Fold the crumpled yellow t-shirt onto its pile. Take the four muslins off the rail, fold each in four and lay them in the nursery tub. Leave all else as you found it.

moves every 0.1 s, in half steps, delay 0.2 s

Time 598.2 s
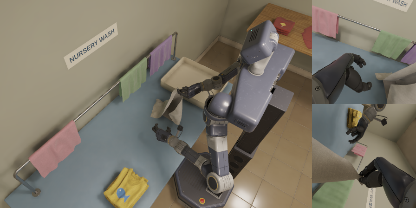C552 R540771487417534545451496413000t515539625i525548625m504547625r490543556l478542551e653747538 L514808443504556583599510488057t515489624i523417625m506417625r490460566l478461560e575752337

hold
hold
hold
hold
hold
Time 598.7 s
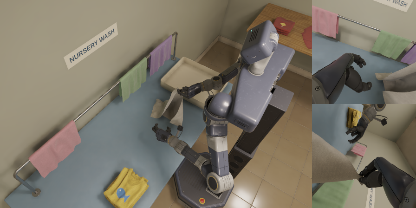C552 R540771487417533545451496413000t515539625i525548625m504547625r490543556l478542551e653748537 L514808443504556583599510488057t515489624i523417625m506417625r490460566l478461560e575752337

hold
hold
hold
hold
hold
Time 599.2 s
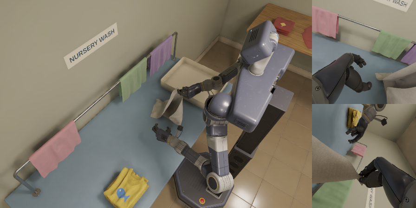C552 R540771487417533545451496413000t515539625i525548625m504547625r490543556l478542551e653748537 L514808443504556583599510488057t515489624i523417625m506417625r490460566l478461560e575752337

hold
hold
hold
hold
hold
